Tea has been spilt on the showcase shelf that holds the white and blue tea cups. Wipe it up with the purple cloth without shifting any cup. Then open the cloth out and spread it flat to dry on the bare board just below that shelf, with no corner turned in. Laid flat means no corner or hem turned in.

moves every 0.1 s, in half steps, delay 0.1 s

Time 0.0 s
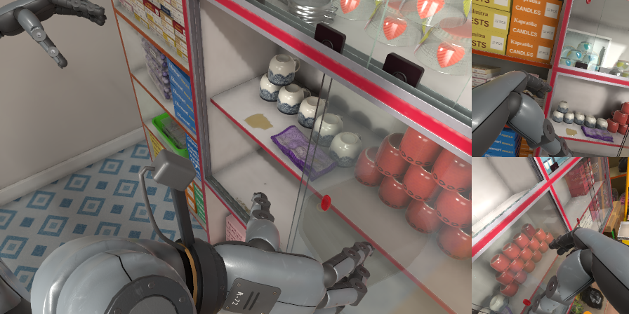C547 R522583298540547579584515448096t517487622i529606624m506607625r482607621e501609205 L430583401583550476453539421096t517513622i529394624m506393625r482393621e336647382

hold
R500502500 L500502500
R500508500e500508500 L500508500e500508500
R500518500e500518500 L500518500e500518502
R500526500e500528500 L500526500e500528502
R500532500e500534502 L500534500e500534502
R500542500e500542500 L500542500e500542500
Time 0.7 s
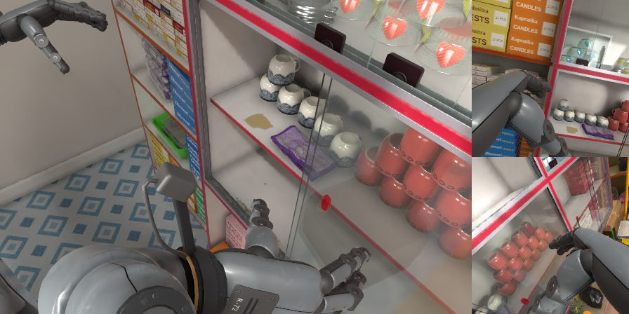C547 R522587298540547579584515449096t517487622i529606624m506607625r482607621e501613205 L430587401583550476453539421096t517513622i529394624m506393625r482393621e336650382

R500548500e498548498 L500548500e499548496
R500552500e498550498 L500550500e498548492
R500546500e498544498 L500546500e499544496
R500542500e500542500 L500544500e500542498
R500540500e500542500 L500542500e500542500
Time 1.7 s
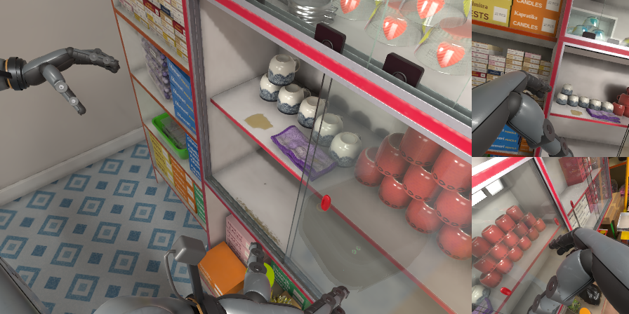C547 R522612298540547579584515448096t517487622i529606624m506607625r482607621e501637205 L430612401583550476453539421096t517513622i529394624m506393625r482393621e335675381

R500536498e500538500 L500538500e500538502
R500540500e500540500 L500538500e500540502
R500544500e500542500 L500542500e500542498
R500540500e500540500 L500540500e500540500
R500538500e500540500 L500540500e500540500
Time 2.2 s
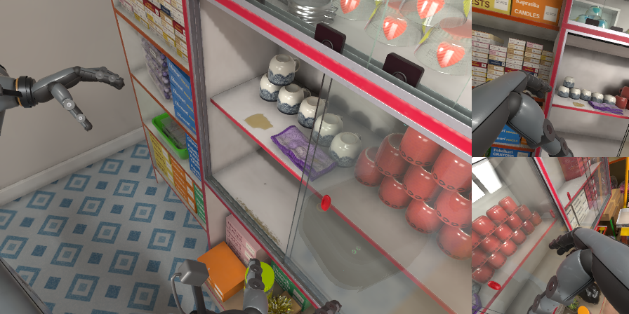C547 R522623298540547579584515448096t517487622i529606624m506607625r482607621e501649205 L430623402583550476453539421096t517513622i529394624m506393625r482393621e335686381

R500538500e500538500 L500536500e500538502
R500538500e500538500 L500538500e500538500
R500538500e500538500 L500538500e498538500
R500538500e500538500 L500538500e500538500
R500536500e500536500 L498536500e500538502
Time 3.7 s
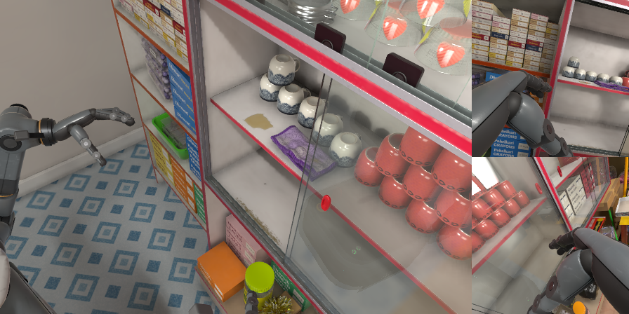C547 R522650298540547579584515448096t517487622i529606624m506607625r482607621e501676205 L430650402583550476453539421096t517513622i529394623m506393625r482393621e336714383

hold
hold
L509500496502500502500t500497501i500503501m500504500r500504500
L525496492507498505500t500491502i499509501m500509500r501510500
L548490485514496507500t500489501i499511501m500512500r501512500
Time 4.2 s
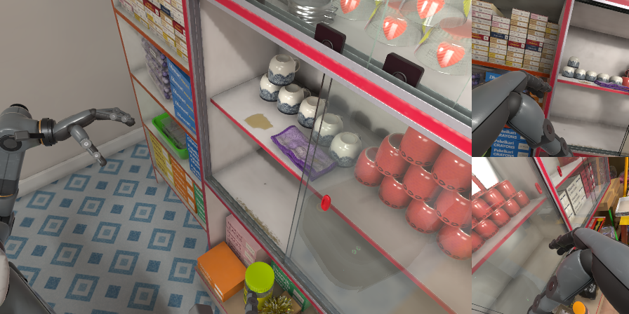C547 R522651298540547579584515448096t517487622i529606624m506607625r482607621e501677205 L431650401583551476453540421096t517512622i529395624m506394625r482394621e336713383

L567484479519496510500t500489501i499512500m500512500r501512500
L586482472523496513500t500489500i499510500m500511500r501510500
L600480469528494514500t500492501i500504501m500502500r501506500e541400564
L604478468530494514500t500499500i500501500m500501500r500501500e561394560
L603476466530494514500t500500499m500501500r500501500e584400553
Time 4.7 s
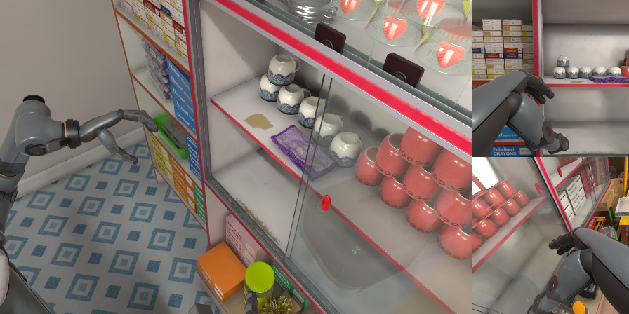C547 R522651298540547579584515448096t517487622i529606624m506607625r482607621e501677205 L451647396577563490451549428068t517496624i527411625m506410625r484411621e341694396

L603476466530492516500t500488500i500507500m500505500r500501500e602410545
L605478466530492516500t500501500i500501500m500502500e616418531
Re500502500 L607478464530494516500t500495500i500503500m500502500e622428515
L607480464530494516500t500504500i500498500e623434501
L607480464530494516500e622438487
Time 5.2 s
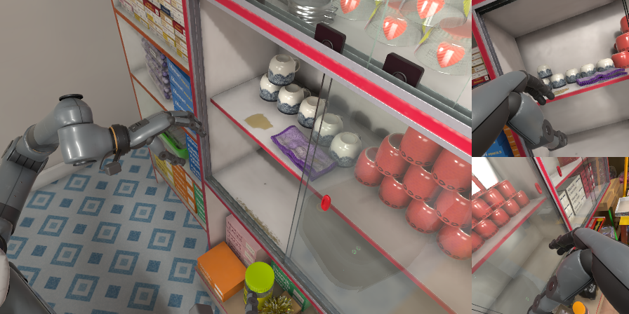C547 R522651298540547579584515448096t517487622i529606624m506607625r482607621e501676205 L479641388567573514447560440063t517492624i527414625m506412625r484412621e370670406

L603480464530494514500e613442474
L591482469527496512500e595448468
L578484474523496511500e577460468
L555490481516498507500t500501499
L532496487509498504500
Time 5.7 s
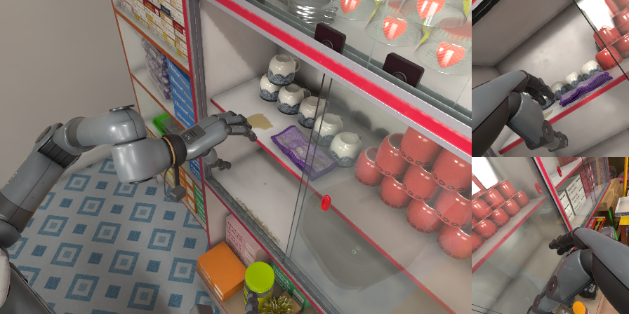C547 R522651298540547579584515448096t517487622i529606624m506607625r482607621e501677205 L505636380555575537441566453064t517493624i527413625m506413625r484412621e398654399

L515498493
Lm500499500
L500500500
hold
L500500500
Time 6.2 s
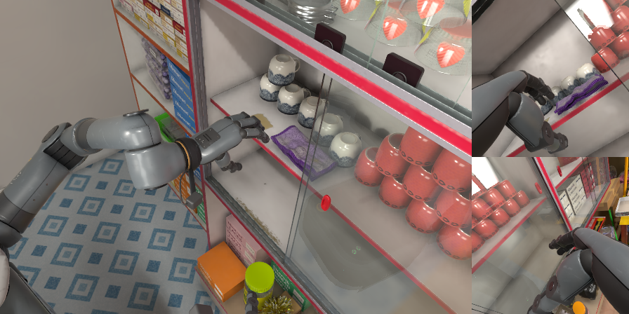C547 R522651298540547579584515448096t517487622i529606624m506607625r482607621e501677205 L509635379553575540440567455065t517494623i527413625m506412625r484412621e402652397

L508502500500504500500
L518506500500506500500
L535510502500508498500
L550514503502512498500
L558516503502516498500
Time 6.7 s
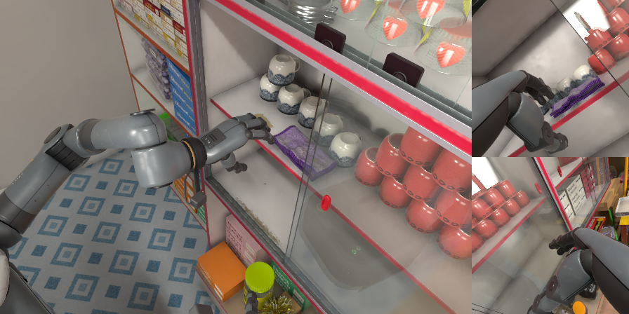C547 R522651298540547579584515448096t517487622i529606624m506607625r482607621e501677205 L514636379555574538439567458065t517494623i527413625m506412625r484412621e404653397

L558518503502516498500
L548520504500512498500
L533522503500508498500
L521524503
L514526507500502498500
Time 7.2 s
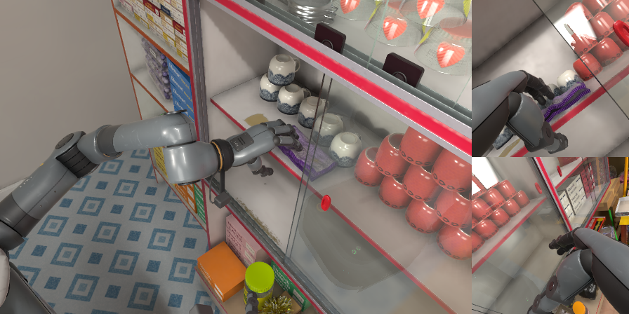C547 R522651298540547579584515448096t517487622i529606624m506607625r482607621e501677205 L528642379560573532435568466065t517494623i527413625m506412625r484412621e409657395

L508522506
L505518503e498518502
L502510502
hold
Li500500499
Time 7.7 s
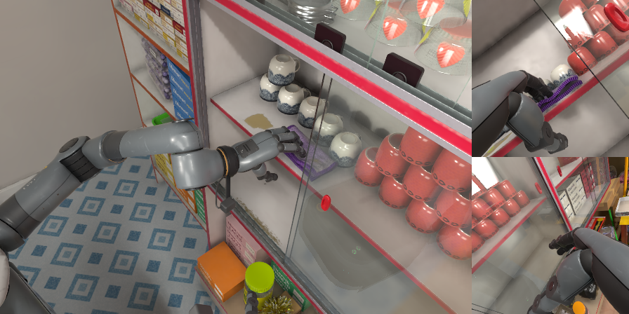C547 R522651298540547579584515448096t517487622i529606624m506607625r482607621e501677205 L530647381561573531435568466066t517494623i527412625m506412625r484412621e410661395

Lm500501500
L498502502
L494502508i500501500
L486504518
L475504532
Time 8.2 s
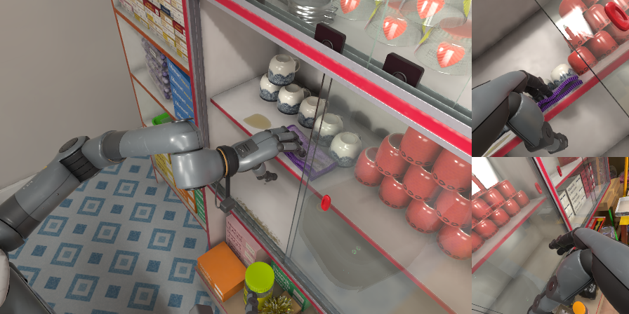C547 R522651298540547579584515448096t517487622i529606624m506607625r482607621e501677205 L530647381561573531435569466066t517494623i527412624m506412625r484412621e409661395

L467504542
L465504547
L464504547
R500500500 L464504547
L464504549i500502501m500502500
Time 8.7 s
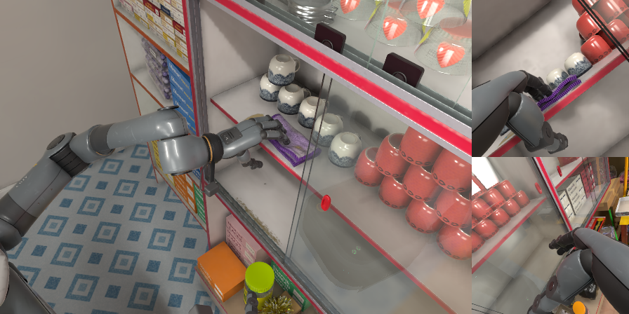C547 R522651298540547579584515449096t517487622i529606624m506607625r482607621e501677205 L521647392561572531436569467066t517494623i527412624m506412625r484412621e399663401

L464504551i500503501
L466504549
L466504549
L466506551m500503500
L465506553i500504500
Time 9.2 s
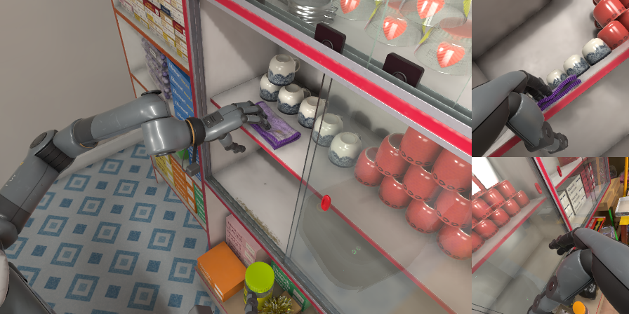C547 R522651297540547579584515449096t517487622i529606624m506607625r482607621e501677205 L511647404561572532436569467066t517494623i527412625m506412625r484412621e387665404

L468506548
hold
L502506502
L519506475m500503500
L529506457
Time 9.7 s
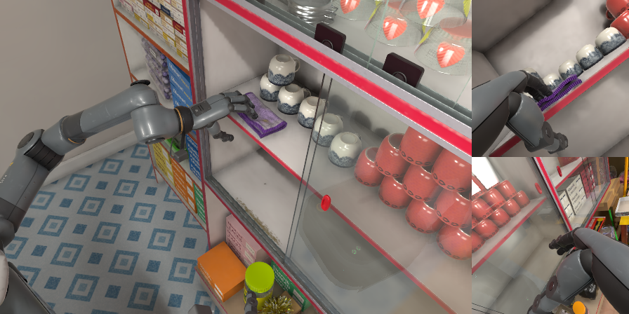C547 R522651298540547579584515449096t517487622i529606624m506607625r482607621e501677205 L505647413562572532436569467065t517494623i527412625m506412624r484412621e380665406

L530506450498496502500
L525506449500490502500
L520506452500482502500
L515506456500476502500
L510506455500472502500
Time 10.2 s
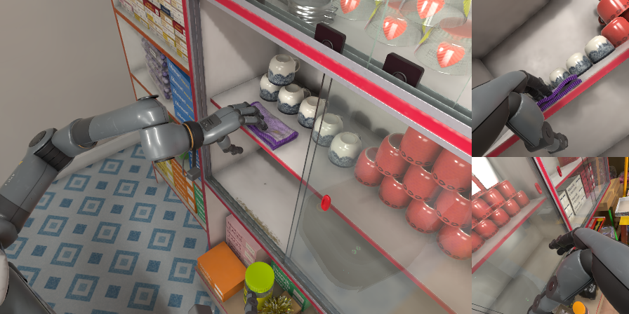C547 R522651298540547579584515448096t517487622i529606624m506607625r482607621e501677205 L511647401559572537439569461065t517494623i527412625m506412625r484412621e389662404

L507504457500470502500
L506504464500474502500
L504504472500482500500
L503504485500490500500i500504499
hold
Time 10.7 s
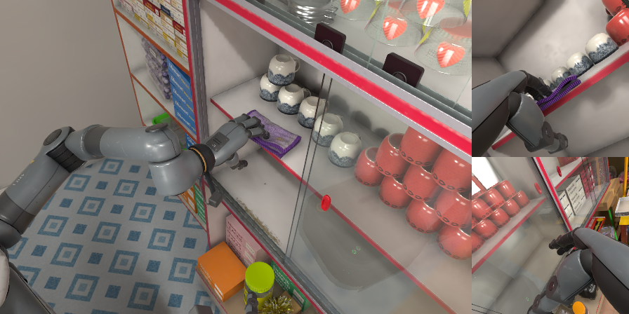C547 R522651297540547579584515448096t517487622i529606624m506607625r482607621e501677205 L512648392549572550450570449066t517494623i527412625m506412625r484412621e401657399

hold
Li500503500m500504500
L500500500500502500500
L501496504502508500500i500503501
L500492508502516500500
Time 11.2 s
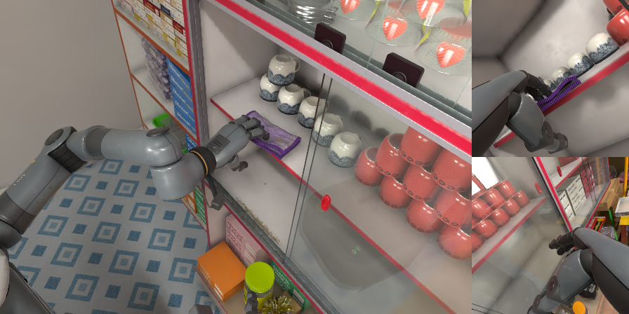C547 R522651298540547579584515448096t517487622i529606624m506607625r482607621e501677205 L512647392548571551451570448065t517494623i527413624m506413625r484412621e402656398

L494486520503522497500
L491482533503522495500i500500501m500500499
L486488546502514498500i500498500m500498500
L483496553i500497500m500497500
L487502544
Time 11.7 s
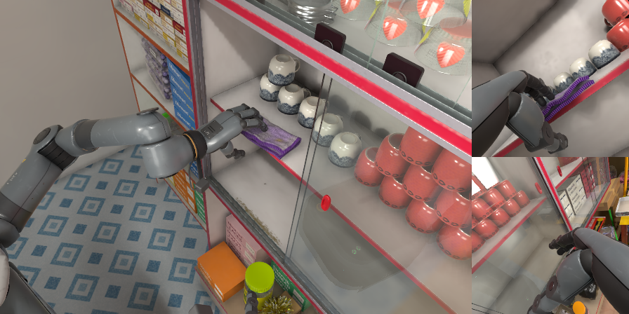C547 R522651298540547579584515449096t517487622i529606624m506607625r482607621e501677205 L510644399557569544445572459063t517494623i527415625m506415624r484412621e392659402

L490502529t500496500i500502499m500503500r500503500
L493500514t500493500i500504499m500505500r500505500
Li500505500m500505500
L498498498t500495500i499506500m500505500r500505500
L498498498t500496500m500505500r500505500
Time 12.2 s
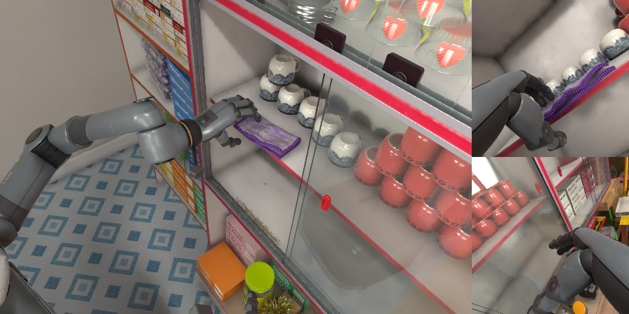C547 R522651298540547579584515448096t517487622i529606624m506607625r482607621e501677205 L508644406558569544445572459055t517489623i527417624m506418624r484416621e387660404

L498498498t500496500i500505500m500505500r500505500
L498498498t500496500i500505500m500505500r500505500
L497498497t500496500m500505500r500505500
L497498497t500496500i500505500m500505500r500505500
L498498498i500504500m500505500r500505500
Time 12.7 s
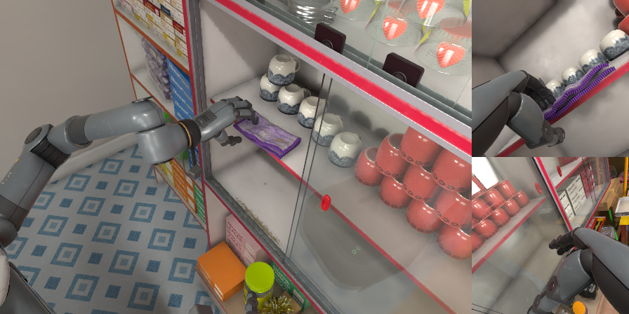C547 R522651298540547579584515448096t517487622i529606624m506607625r482607621e501677205 L507644405558569544445572459042t517483623i526425624m506425625r485423621e387660404

L498498498t500497500i500504500m500505500r500505500
L498498498t500497500i500504500m500505500r500505500
L498498498t500496500i500504500m500505500r500505500
L498500498t500496500i500504500m500505500r500505500
L498500498t500496500i500504500m500505500r500505500
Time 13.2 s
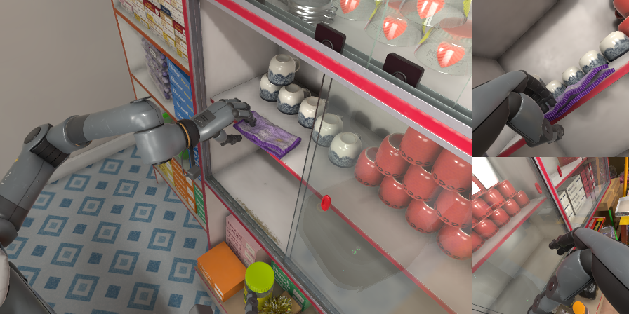C547 R522651298540547579584515448096t517487622i529606624m506607625r482607621e501677205 L507643405558569544445572459030t517478623i526431624m506432625r485431621e386659404

L496500499t500496500i500504500m500506499r500505500
Lt500496500i500505500m500506499r500505500
L498500498t500496500i500505500m500506499r500505500
L497500497t500496500i500505500m500506499r500505500
L497500497t500496500i499506500m500506499r500505500
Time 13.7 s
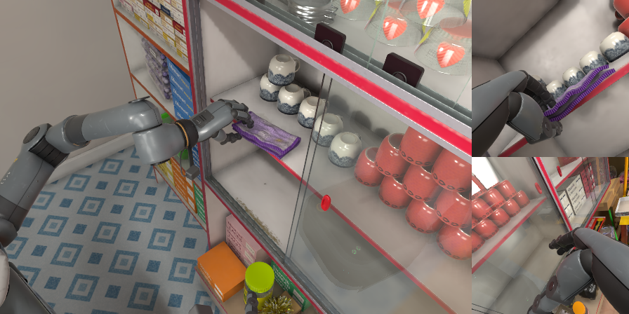C547 R522651298540547579584515448096t517487622i529606624m506607625r482607621e501677205 L506643405558569544445573459020t517473623i525436625m506437625r486439621e386659404

L497500497t500496500i499506499m500502499r500505500
Lt500496500i499507499r500505500
Lt500496500i499508499r500506500
Lt500496500r501506500
Lt500496500i500502499r501506500
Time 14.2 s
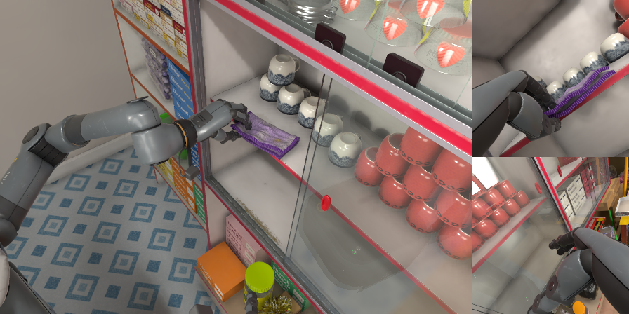C547 R522651298540547579584515448096t517487622i529606624m506607625r482607621e501677205 L506643404558569544445573459011t517467623i525440626m506438625r487446621e386659404

Lt500496500
L500504500t499496500
Lt499496500
L500498498t500496500
L501490496t500495500
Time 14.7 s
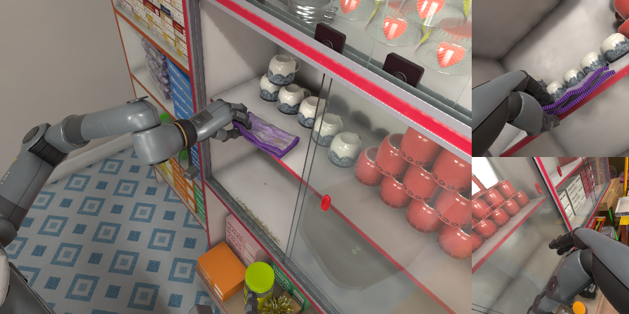C547 R522651298540547579584515448096t517487622i529606624m506607625r482607621e501677205 L506643404558569544445573459006t517462624i525440625m506438625r487452621e386659404

L504474489497500503500t500495500
L504458483495500505500t500494500
L503448475494500508500t501496499i500505499m500502500r499494500e528472488
L503448467494500508500t501489496i499509498m500504499r500495500
L503454458495500507500t502484493i499513496m500506498r500497500
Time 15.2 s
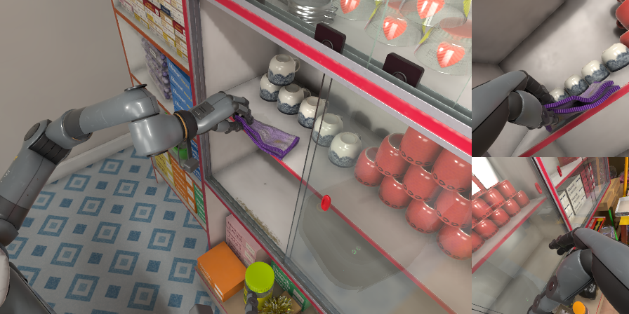C547 R522651298540547579584515448096t517487622i529606624m506607625r482607621e501677205 L506635400555572541442569456003t516458625i525440626m506439625r487451621e390654402

L502460446495500507500t502481493i499512496m500506498
L501466440495500505500
L501472440497500505500
L499480451497500505500i499512496
L499486467
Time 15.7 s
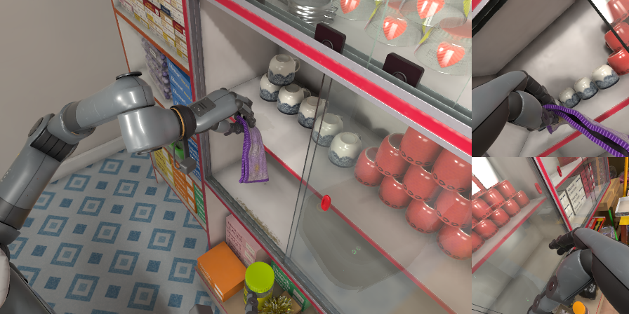C547 R522651298540547579584515448096t517487622i529606624m506607625r482607621e501677205 L507624385550578538438563453001t516458624i525441625m506441625r487448621e399644396

L500492482
hold
hold
hold
hold
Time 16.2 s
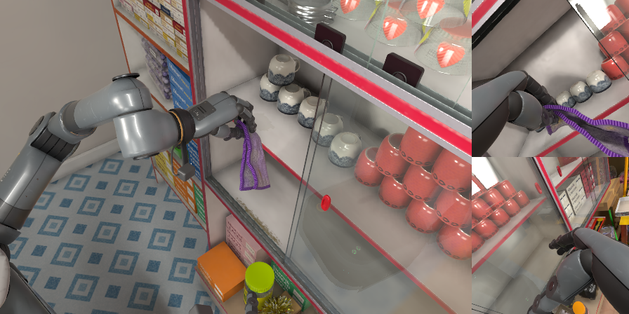C547 R522651298540547579584515448096t517487622i529606624m506607625r482607621e501677205 L507622381550578537437562453001t516458624i524442626m506441625r487448621e401642395

hold
hold
hold
hold
hold
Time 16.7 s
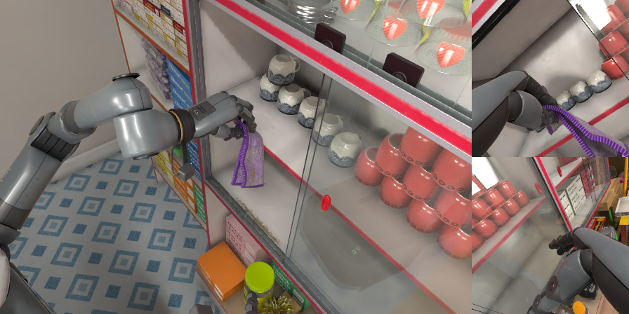C547 R522651298540547579584515448096t517487622i529606624m506607625r482607621e501677205 L507622381550578537437562453001t516458624i524442626m506441625r487448621e401642395

hold
hold
hold
hold
hold
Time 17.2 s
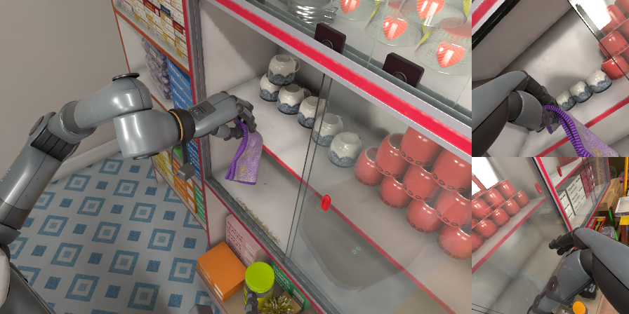C547 R522651298540547579584515448096t517487622i529606624m506607625r482607621e501677205 L507622381550578537437562453001t516458624i524442626m506441625r487448621e401642395

hold
hold
hold
hold
hold
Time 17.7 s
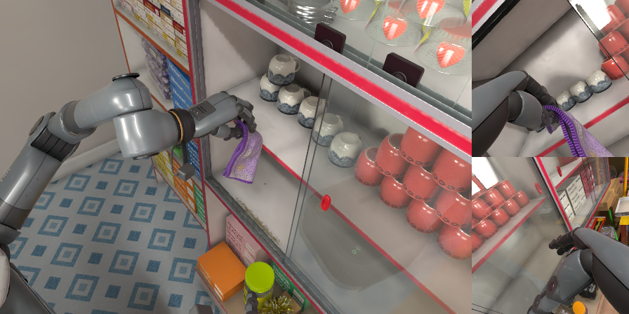C547 R522651298540547579584515448096t517487622i529606624m506607625r482607621e501677205 L507622381550578537437562453001t516458624i524442626m506441625r487448621e401642395

hold
hold
hold
hold
hold
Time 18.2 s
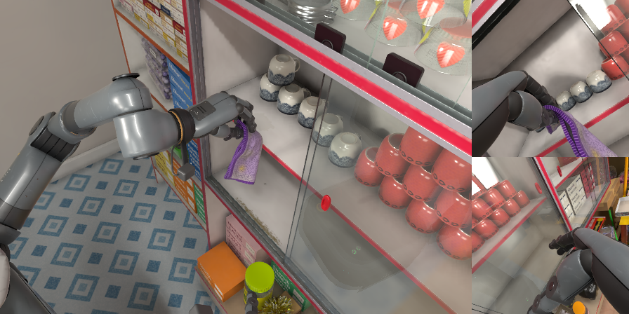C547 R522651298540547579584515448096t517487622i529606624m506607625r482607621e501677205 L507622381550578537437562453001t516458624i524442626m506441625r487448621e401642395

hold
hold
hold
hold
hold
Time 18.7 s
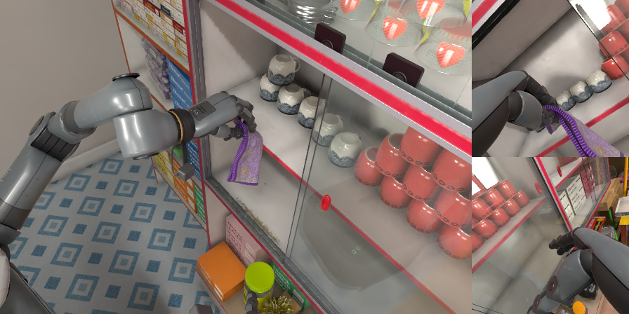C547 R522651298540547579584515448096t517487622i529606624m506607625r482607621e501677205 L507622381550578537437562453001t516458624i524442626m506441625r487448621e401642395

hold
hold
hold
hold
hold
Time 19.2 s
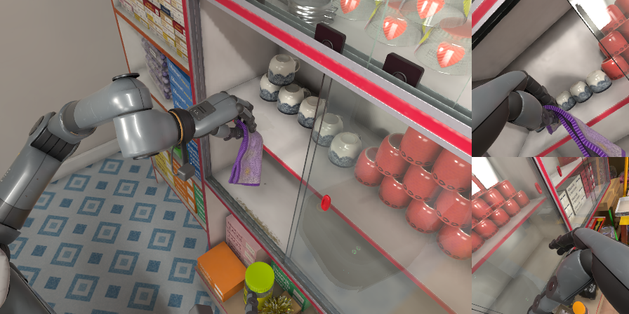C547 R522651298540547579584515448096t517487622i529606624m506607625r482607621e501677205 L507622381550578537437562453001t516458624i524442626m506441625r487448621e401642395

hold
hold
hold
hold
hold
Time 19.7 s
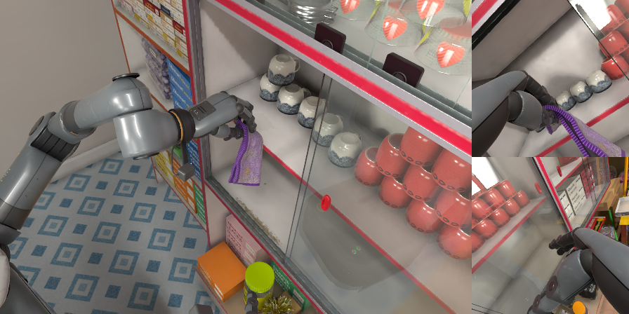C547 R522651298540547579584515448096t517487622i529606624m506607625r482607621e501677205 L507622381550578537437562453001t516458624i524442626m506441625r487448621e401642395

hold
hold
hold
hold
hold
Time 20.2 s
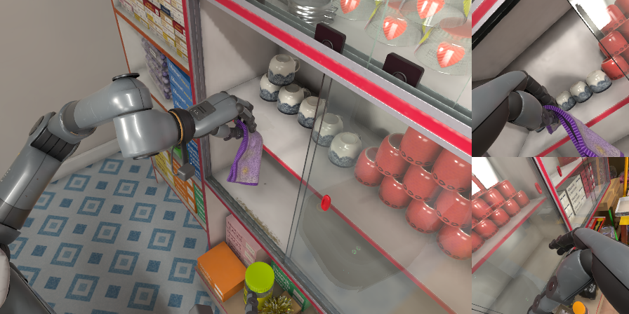C547 R522651298540547579584515448096t517487622i529606624m506607625r482607621e501677205 L507622381550578537437562453001t516458624i524442626m506441625r487448621e401642395

hold
hold
hold
L500510500
L500524500
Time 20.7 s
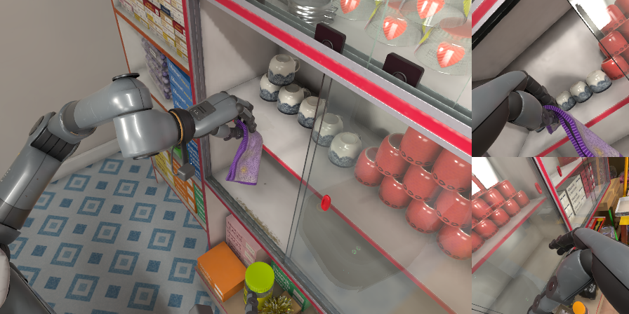C547 R522651298540547579584515448096t517487622i529606624m506607625r482607621e501677205 L507622381550578537437562453001t516458624i524442626m506441625r487448621e401642395

L500546500498500500500
L498568500e493536516
L498588500e490544519
L500600500e488550519
L500604500
